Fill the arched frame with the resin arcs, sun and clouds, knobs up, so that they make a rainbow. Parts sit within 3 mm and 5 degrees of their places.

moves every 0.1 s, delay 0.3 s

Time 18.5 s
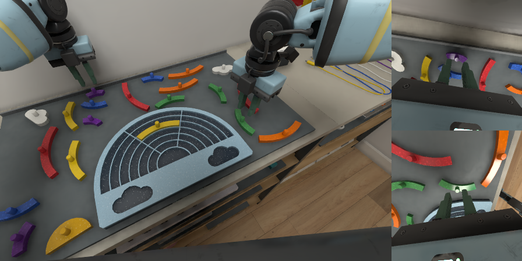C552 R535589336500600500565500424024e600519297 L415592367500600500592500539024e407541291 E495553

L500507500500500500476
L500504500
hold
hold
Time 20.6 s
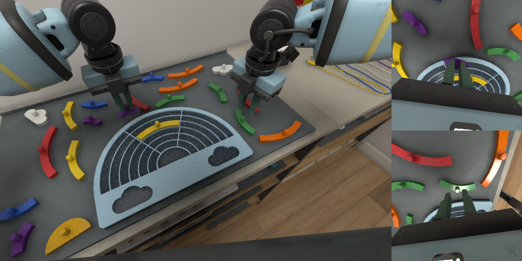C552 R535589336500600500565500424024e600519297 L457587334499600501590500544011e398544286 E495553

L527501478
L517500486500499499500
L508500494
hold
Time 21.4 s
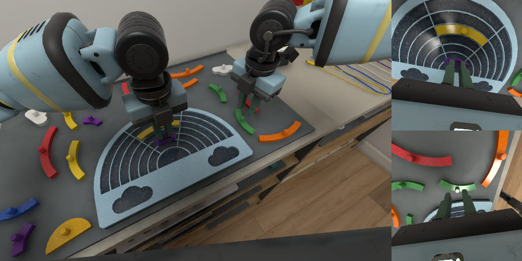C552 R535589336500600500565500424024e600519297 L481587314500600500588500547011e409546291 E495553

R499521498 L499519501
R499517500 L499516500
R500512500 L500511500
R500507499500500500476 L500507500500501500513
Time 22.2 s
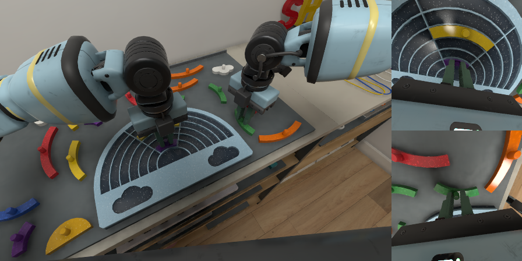C552 R534599336500600500565500424011e600524299 L481596315500600500589500546024e409551290 E495553

R500491500 L500490500
R499482500500501500500e500489497 L499482500e501486502
R495477499500504500500e496485498 L494483502500503500500
R489477497500507500500 L486489505500506500500
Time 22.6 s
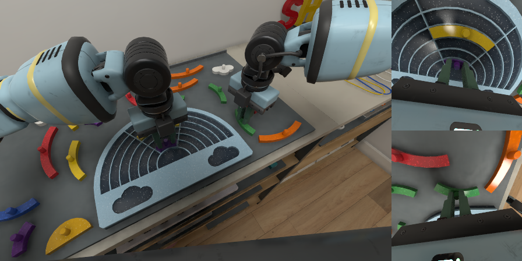C552 R535598335500600500565500424011e600523298 L481595315500600500589500546024e409550290 E495553

R479482496500514500500 L472495510500512500500
R470489495499521500500 L459499515500518500500
R462494493499527500500 L449500518500523500500
R457498491500531500500 L443500520500526500500
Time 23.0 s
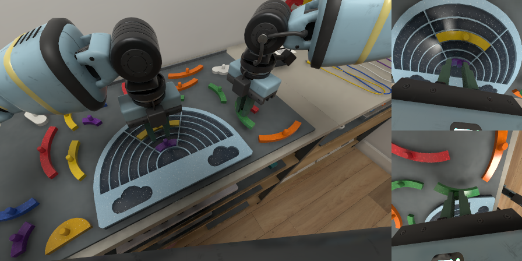C552 R531589335500600500558500419011e598518298 L477589316500600500592500540024e406546290 E495553

R456500491501532500500e463491507 L440500521500527500500
R456500491500532501500e461492506 L440500522500527501500
R456499491500532501500e462494504 L440500521501527501500
R456500491500532500500e460495502 L441500521501528501500
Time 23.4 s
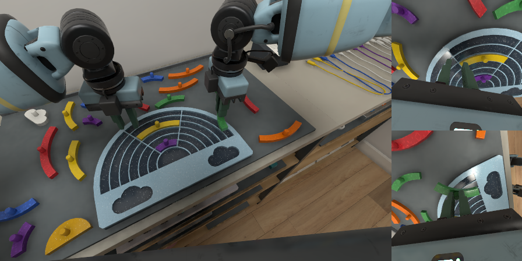C552 R515587331501600500520500402011e586515301 L454589324500600500600500506024e393546283 E495553

R456500491500532500500 L440500521500528500500
R456500491500532500500 L440499522500527500500
R461500492500529501500 L446500519500525501500e491494491
R467500493500525501500 L455500516501522501500
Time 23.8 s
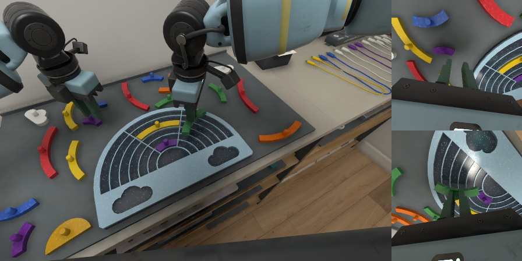C552 R495587327500600500473500404011e569513303 L428589333500600500594500466024e382545274 E495553

R477500496500518500500 L469499512501515501500
R485500497500511500500 L481499508500509501500
L491500504500505500500
R499500500
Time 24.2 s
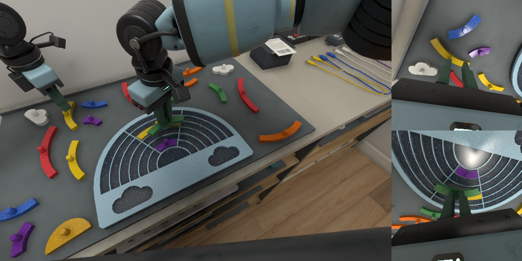C552 R480587324500600500437500422011e553512302 L406589341500600500577500437024e378543270 E495553

R500500500500500500500
hold
R500501499 L500501500
R500509499 L501509499
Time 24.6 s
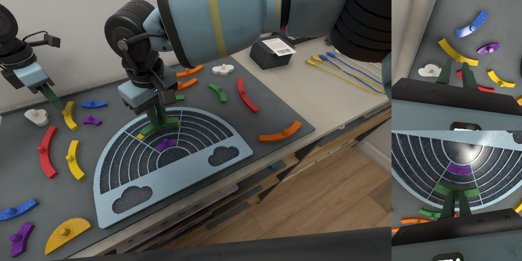C552 R477587324500600500432500426011e549512301 L403589342500600500573500432024e378543270 E495553

R500517499 L502518498
R499518499 L502521499
R499516499 L501517500
R500511499 L500512500
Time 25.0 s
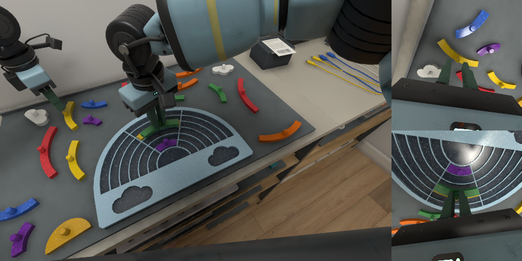C552 R477590323500600500432500427011e548513302 L403592342500600500573500432024e377544270 E495553

R501507500500500500513 L500507500500500501476
L500503500
hold
hold
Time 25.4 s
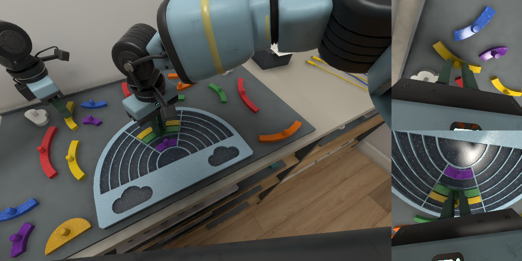C552 R477595323500600500432500426011e548516303 L403598342500600500573500432024e377547269 E495553

R500499500 L500499500
R500491500 L500491500
R500482500 L501482500
R504483503501499500500 L507477498501505500500
R510489506501498500500e509491499 L516477497500512500500e502488503
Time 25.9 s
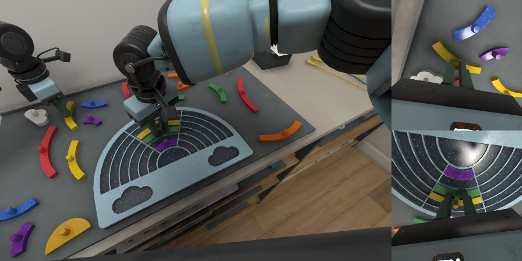C552 R477596323500600500432500426024e548517303 L403599342499600500573500432011e378547269 E495553

R519495512500495500500e516495501 L530482496500523500500
R528498519499493500500 L545488494500533500500
R536500525499491500500 L557495492500542500500
R540500527500490500500 L563498491499547500500
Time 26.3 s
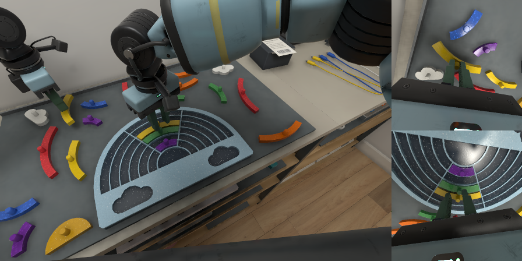C552 R479590324500600500433501425024e550513302 L407590341499600500568501426011e378544270 E495553

R542500528501490500500 L566500491499549500500e526499522
R542501528500489500500 L566500491500549500500e530499523
R542500528500489500500 L566500491500550500500e533499523
R542500529500489500500 L567501490500550500500e537499523
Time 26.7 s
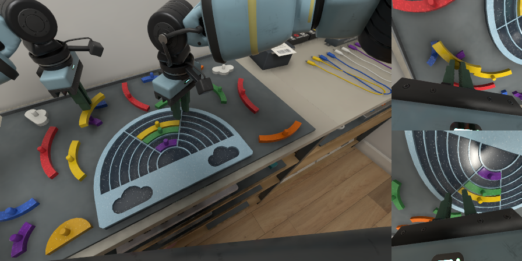C552 R493589334500600500443500418024e562514304 L429587338500600500515500401011e384543276 E495553

R541500528500489500500 L566501491500549500500e541499522
R541500528501490500500 L566500491500549500500e544499520
R541500528501490499500 L565500491500550500500e547499518
R541500527500489499500 L565500491500549499500e549498515
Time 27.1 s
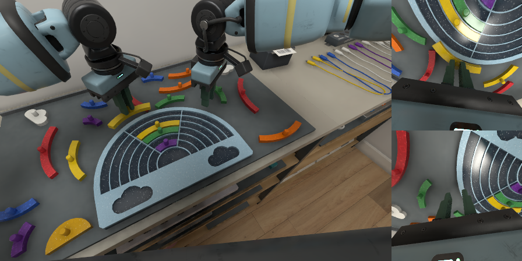C552 R511589346500600500458499409024e574517304 L458587334499600500443499418011e399542286 E495553

R537499525500490500500 L559500492500544499500e547497511
R532500522500492500500 L551500493500538500500
R522500515500494500500 L535500495501527500500
R513500509 L521500497501517499500
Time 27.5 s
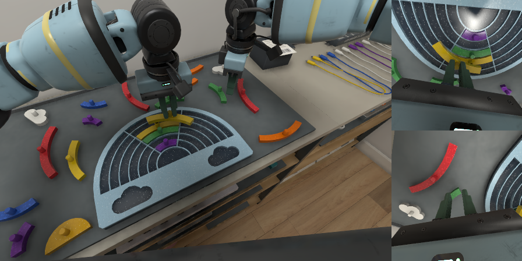C552 R531589360500600500474500403024e583521304 L490587330499600500401499485011e425541296 E495553

R505500504501499499500 L509500499500508499500
R501500501
hold
R500500500 L500500500
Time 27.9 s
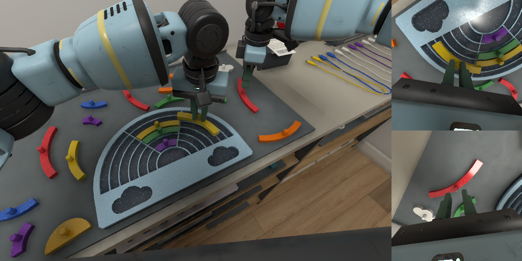C552 R539589366499600499481499402024e584523304 L503587328499600500402499520011e433541297 E495553

R500502500 L500501500
R499509499 L500508499
R499518497 L500516498
R500520498 L499518499
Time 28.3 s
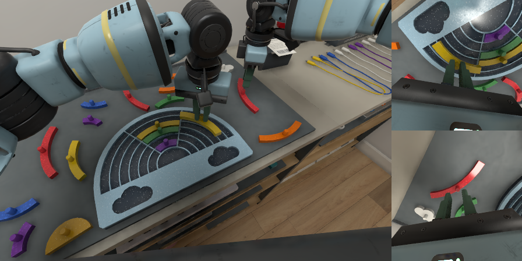C552 R540589366500600500481500402024e584523304 L504587328500600500402500522011e434541297 E495553

R500517499500500501500 L500515499
R500512500 L500510500
R500507500500500500476 L500506500500500500513
R500504500 L500503500
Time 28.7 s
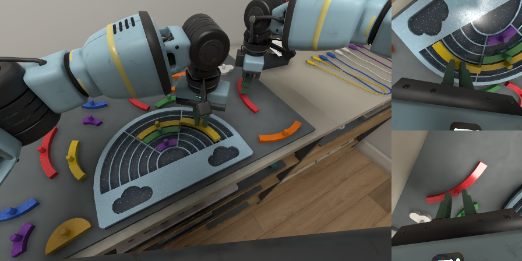C552 R539596365500600500481500402024e585526304 L504594328500600500402500522011e434544297 E495553

hold
hold
R500499500 L500499500
R500491500 L500491500
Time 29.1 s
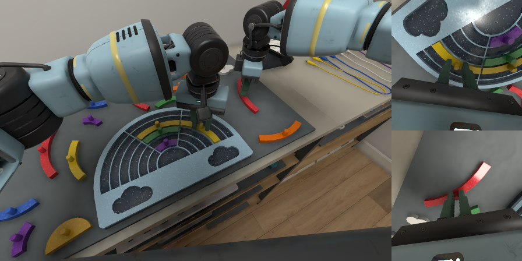C552 R540599365500600500481500402011e585528304 L504596328500600500402500522024e434546296 E495553

R499481500 L499482500
R498476497500504500500 L494483501500499500500
R496477495500510500500e500483496 L487489504500497500500
R491482492500520500500 L474496508500494500500e479495498
R486488488499529500500 L462499511500492500500
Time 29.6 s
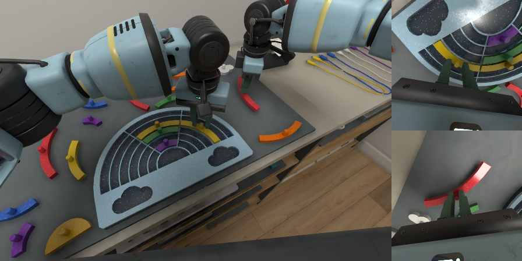C552 R539595365500600500481500402011e585526304 L504592327500600500402500522024e434544296 E495553

R483494483499537500500 L451500514500490500500
R481498481500542500500 L446500516500488500500
R480499481500544500500 L444500517500487500500
R481500481499544501500 L444500517500488500500e464498488
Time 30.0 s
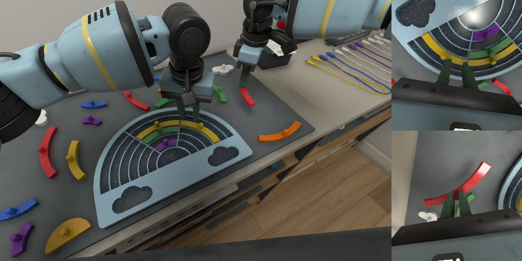C552 R536587362500600500455500411011e585520303 L493589331500600500401500514024e425542296 E495553

R481500481500544501500e493486497 L444500517500488500500e467497487
R481500481500544500500e490484497 L444499517500488500500e469498486
R480499481499544500500e488485497 L444499517500488500500e474499487
R481500481499544500500 L443500517500488500500e476499487
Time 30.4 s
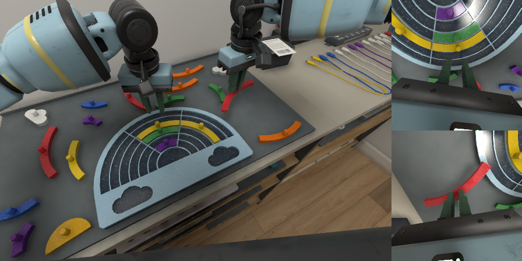C552 R528587353500600500411500455011e583515302 L470589337500600500400500496024e409543291 E495553

R481500481499544500500 L444500517500488501500
R481500481500544500500e489491498 L446500516500488501500
R483500483500540500500e493495499 L451500515501489500500
R486500485500534501500 L457500513501490500500
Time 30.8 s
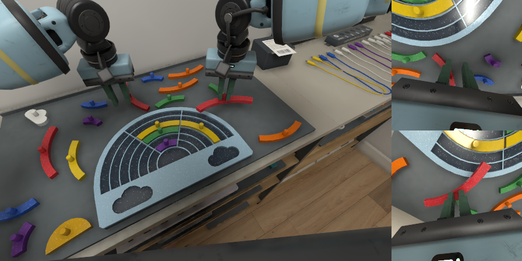C552 R519587345500600500402500519011e578509300 L445589345500600500403500478024e397542285 E495553

R489500489499524501500 L469500509500493500500
R493500494499515500500 L481500506500496501500
R498500498500508500500 L492500503
hold
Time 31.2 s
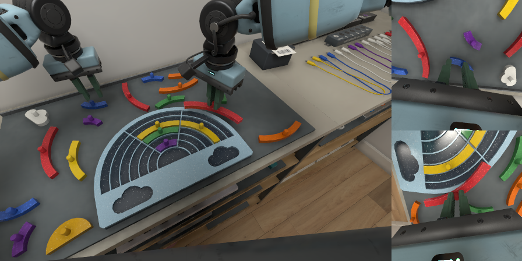C552 R512587338500600500429500570011e575505300 L424589351500600500408500462024e391542281 E495553

L501500500500500500500
hold
R499501500 L500502500
R499508500 L501510500
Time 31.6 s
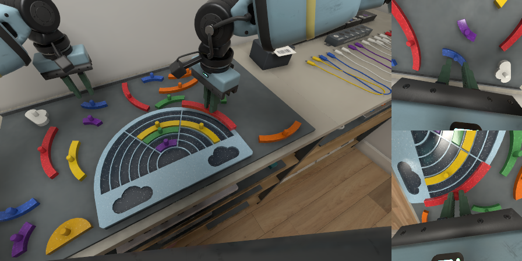C552 R510587336500600500440500580011e573504299 L418589353499600500409500459024e390542281 E495553

R500516499 L502518501
R500518499 L502521501
R500516500 L501517500
R500511500 L500513500
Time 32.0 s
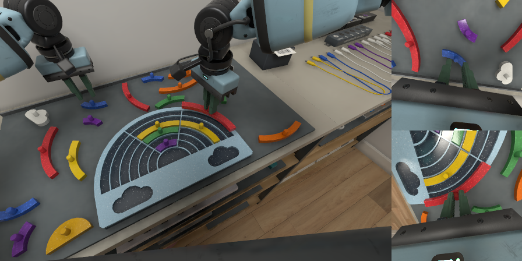C552 R510590336500600500440500580011e573505300 L419592353500600500409500458024e390543281 E495553

R500506500500501499513 L499508500500500500476
R500503500
R500501500500500500500 L500501500
hold
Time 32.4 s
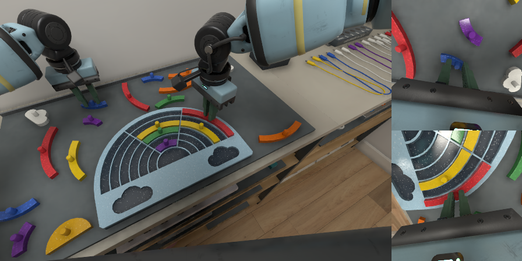C552 R510596336500600500440500580011e572508301 L419599353500600500409500459024e391546281 E495553

R501498500 L500499500
R500490500 L500491500
R500483500 L501481499500499500500
R501484502 L506476497500495500500
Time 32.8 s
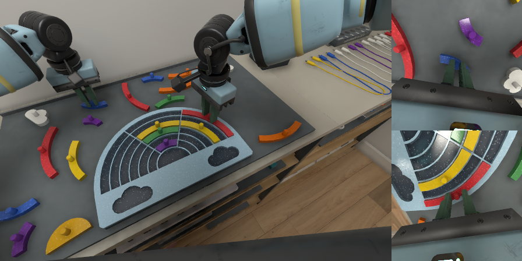C552 R510596336500600500440500580024e572508301 L419600353500600500409500459011e391547281 E495553

R502489506500499500500 L512477494500489500500e500487501
R504495512500498500500 L524482490500479500500
R505499517500497500500 L534487485500469499500
R506500520500497500500 L542494482499463499500
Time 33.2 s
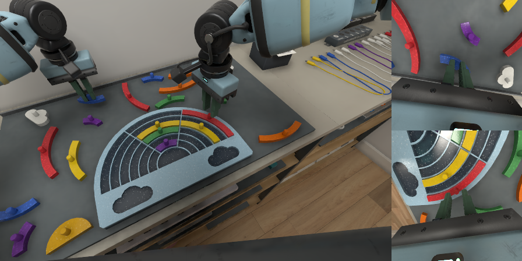C552 R511590337500600500440500580024e573506300 L421592352500600500411500454011e391544281 E495553

R506500522500496500500 L544498481499460500500
R507500522500496500500 L545500480499458500500e511501507
R507500522500496500500 L545500479499458500500e513501508
R507500522500497500500 L545500480500458499500e516501510
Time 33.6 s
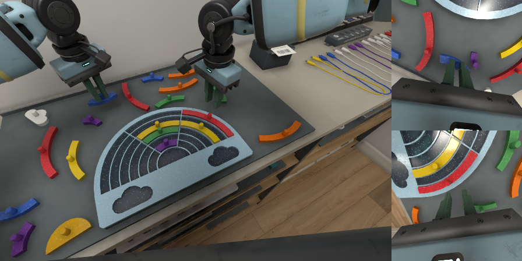C552 R513589344500600500436500577024e573508301 L436587346500600500442500419011e392542282 E495553

R507501522501497500500 L546501480500457499500e517501510
R507500523501496500500 L547500479499456499500
R507500523500496500500 L547500479499456500500
R506500523500496500500 L547500480500456500500
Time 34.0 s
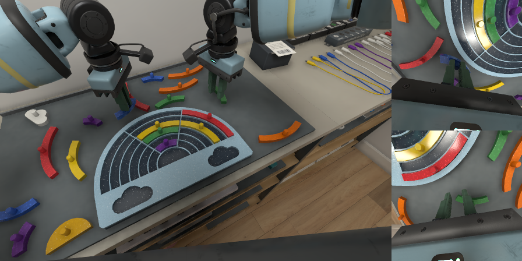C552 R516589354500600499432500574024e571513303 L456587337500600501500501400011e397543286 E495553

R506500521500497500500 L547500479500456499500
R506500518501497500500 L547500479499457499500
R504500514 L544500481499459500500e530498509
R503500509500499500500 L540500483500462500500
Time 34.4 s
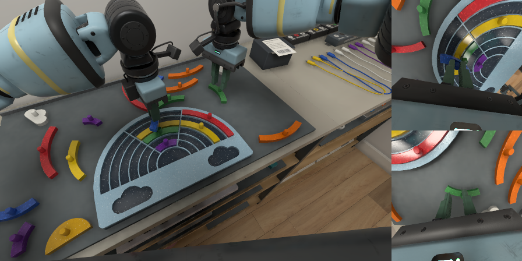C552 R519589363500600499428500569024e567518305 L476587328499600500561501421011e408543291 E495553

R501500505500499500500 L530500487500471500500
L519500491500482499500
R500500500 L509500496500491499500
hold
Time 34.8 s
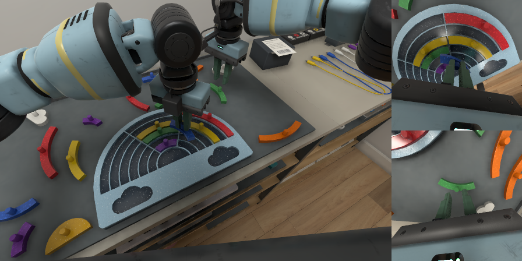C552 R520589369500600499426500568024e564522306 L494587320499600500594501467011e421543295 E495553

hold
L500499500
hold
L500500500
R500503500 L500504500
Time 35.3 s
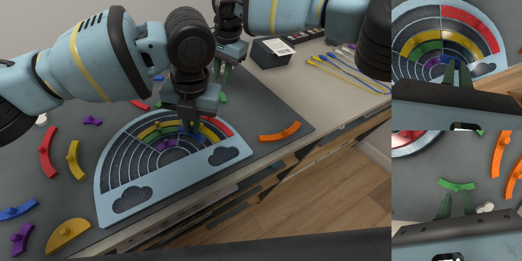C552 R520589369500600500426500567024e564522306 L498587318500600500598500478011e425544296 E495553

R500513499 L500512501
R500520499 L500518501
R500521500 L500518501
R500516500 L500515500
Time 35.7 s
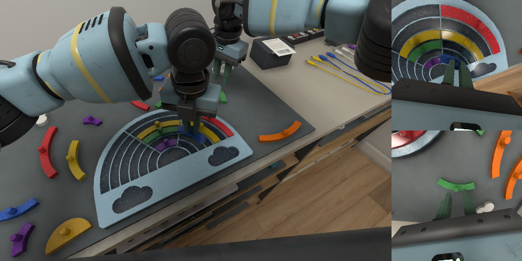C552 R520590369500600500426500567024e564522306 L498588318500600500598500478011e425544296 E495553

R500511499 L500510500
R500506500500500499476 L500506500500500500513
hold
R500501500
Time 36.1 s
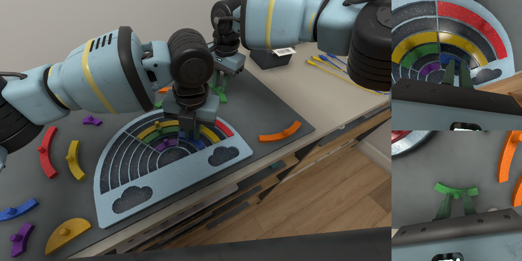C552 R520598368500600500426500567024e564526307 L498595319500600500598500478011e425548295 E495553

hold
R501497500 L500496500
R500488500 L500487500
R499479499 L498481500
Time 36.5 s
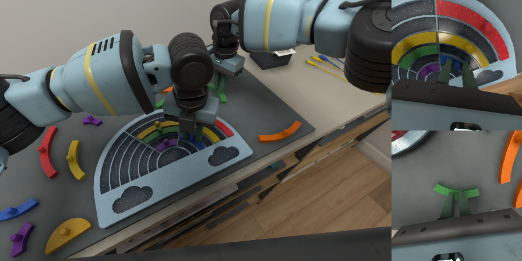C552 R520599368500600500426500567011e563527307 L498596319500600500598500478024e425549295 E495553

R498476495500499500500 L491484501500501500500
R496479490500497500500 L479490504500502500500
R493483484500494500500e508480495 L464495507500503500500e469495493
R491489478500492500500 L451499510500504500500e460496489
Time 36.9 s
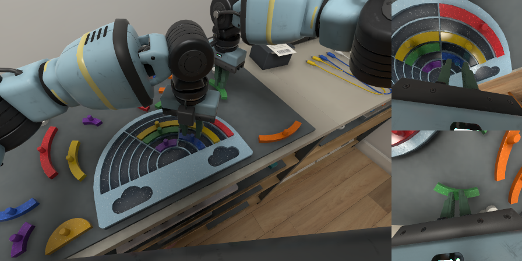C552 R520593368500600500426500567011e564524306 L497591319500600500598500478024e425547295 E495553

R489494473500491500500 L440500512500505500500
R487499470499490500500 L435500512500505500500
R487500470499490500500 L433500513500505500500
R487500470500490500500 L432501513500505501500
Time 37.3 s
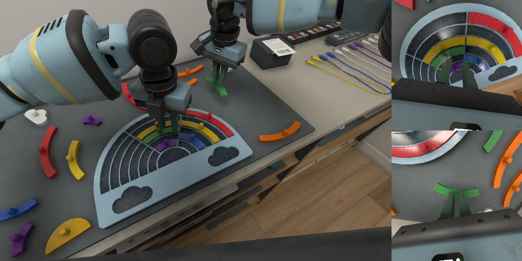C552 R517587360500600500420500560011e567516304 L480589322500600500596500473024e413545292 E495553

R487500469500490500500 L432500513500506501500e462497474
R488500469500490501500 L433499513500506500500e466494474
R488500469499490500500 L432499514500505500500e470494475
R488500470499490500500 L433500513500505501500
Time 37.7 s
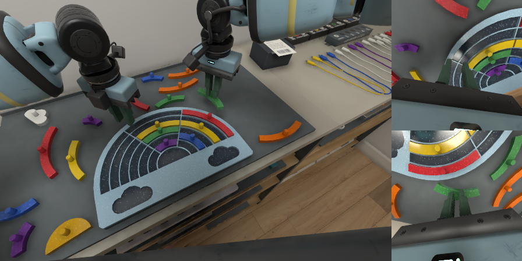C552 R512587347501600500412500547011e571511303 L451589327500600500594500466024e392546282 E495553

R487500470500489500500 L432500513500506501500
R488500471500490500500 L433500513501506500500
R488500473499491500500 L432500514501506500500
R491500479500493500500e495493497 L436500513500505501500e493495491
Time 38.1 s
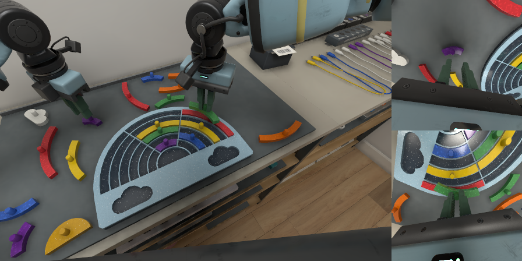C552 R506587334500600500406500533011e572508301 L422589333500600500591500458024e379544271 E495553

R494500486500495500500 L442500512500505501500e496494495
R497500491500497500500 L453500510501504501500
L469501507501503501500
L482500504
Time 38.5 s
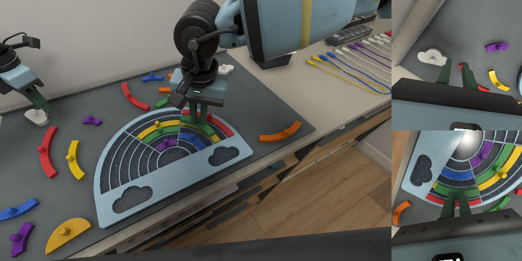C552 R502587323500600500402500521011e571505300 L393589338500600500587500451024e374543265 E495553

hold
L499500501500500500500
hold
hold
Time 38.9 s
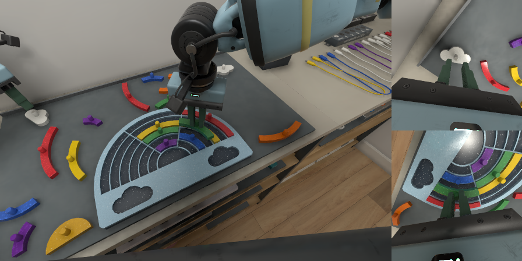C552 R501587322500600500402500519011e570504300 L380589341500600500585500447024e373543264 E495553

hold
R500509500 L500510501
R499517499499501500500 L500519501
R499520499 L500522501
R500516500500501500500 L500518501
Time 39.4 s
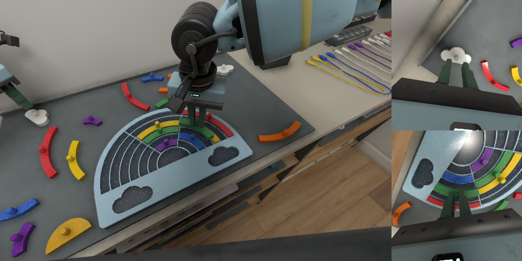C552 R501587322500600500402500519011e570504300 L381589341500600500585500447024e373543264 E495553

R500511500 L500513500
R500507500500500500513 L500508500500500500476
hold
R500501500
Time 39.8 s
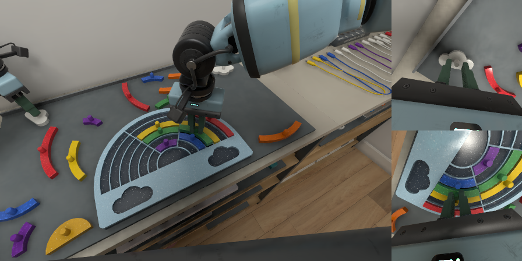C552 R501594322500600499402500521011e569508301 L381597341500600500585500447024e373546264 E495553

hold
R500499500 L500499500
R500490500 L500491500
R501482500 L501481499
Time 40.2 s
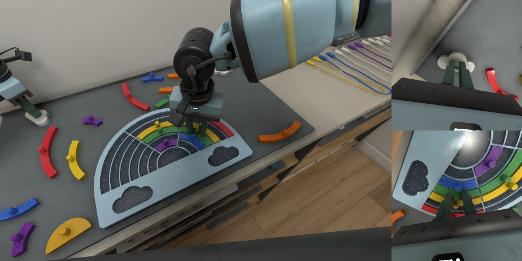C552 R501596322500600499402500521024e569509302 L380599341500600500585500447011e373547264 E495553

R505483500501499500500 L506476495500498500500
R510490500500497500500 L513477490500495500500
R518495501500494500500 L526482482500491500500e491492488
R527498502500492500500 L538487473500487500500
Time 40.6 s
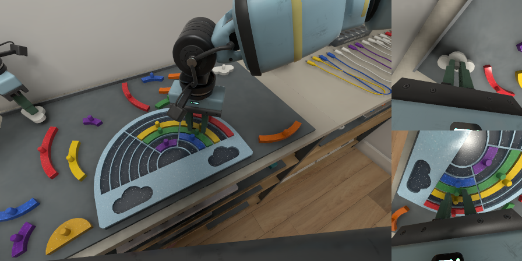C552 R502591322500600500402500521024e570507301 L381594341500600500585500448011e373546264 E495553

R535500501500490500500 L548492466499484500500
R539500501500488500500e535500492 L554497461499482499500
R541501502500488500500e536500490 L557501459499481499500
R540500502500488500500e536503489 L557501459499481499500
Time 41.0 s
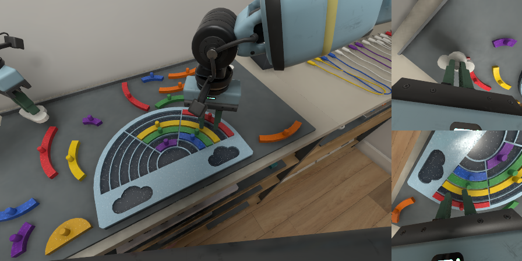C552 R511589322500600500401500511024e577506299 L394587332499600501592501462011e370542260 E495553

R540500502500488500500e537507488 L558500459499480499500
R541501502500488500500e539515488 L558501459499480499500
R541500502500488500500e538516486 L557500460500481499500
R541500501500488499500 L558501459499481499500
